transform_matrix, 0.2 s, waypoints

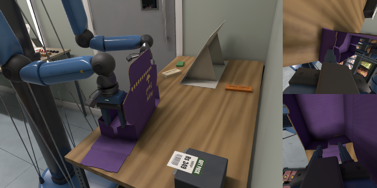R 457 -134 81, 1 0 -100, 100 5 1, 54. L 435 197 83, 17 -66 -73, 3 -73 68, 0. Base. Camera 828 -641 513, -40 79 -47, 91 40 -10
right matrix: -0.051 0.999 0.010 0.457 0.999 0.051 0.002 -0.134 0.001 0.010 -1.000 0.081; gripper: 0.054
left matrix: 0.984 0.033 0.173 0.435 0.141 -0.735 -0.664 0.197 0.105 0.678 -0.728 0.083; gripper: 0.000
base: 0.000 0.000 0.000

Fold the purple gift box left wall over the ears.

right matrix: -0.051 0.999 -0.001 0.455 0.999 0.051 0.001 -0.134 0.001 -0.001 -1.000 0.073; gripper: 0.055
left matrix: 0.985 0.035 0.171 0.436 0.143 -0.718 -0.681 0.183 0.099 0.695 -0.712 0.065
